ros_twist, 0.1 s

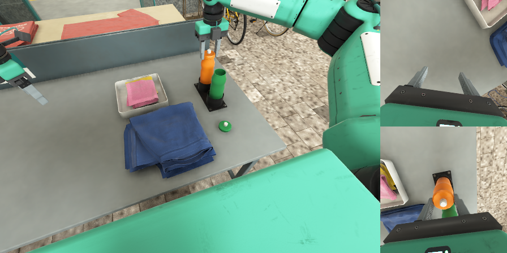R 682 -291 184, 0 -1 -100, 1 -100 1, 50. L 638 330 185, -1 -1 -100, -78 -62 1, 81. Base. Camera 125 -23 542, 55 -18 -82, -32 -95 0

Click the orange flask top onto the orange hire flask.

right_twist: {linear: {x: 0.000, y: 0.000, z: -0.010}, angular: {x: 0.00, y: 0.00, z: 0.00}}
right_gripper: {position: 0.040}
left_twist: {linear: {x: 0.000, y: 0.000, z: 0.000}, angular: {x: 0.00, y: 0.00, z: 0.00}}
left_gripper: {position: 0.081}
cmd_vel: {linear: {x: 0.000, y: 0.000}, angular: {z: 0.00}}
